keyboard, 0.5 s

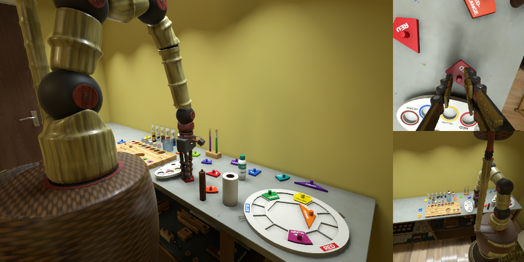R -54 415 834, 0 100 0, -51 0 -86, 23. Base. Camera 446, -1 25 97, 100 3 0

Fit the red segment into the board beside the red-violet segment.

> x23
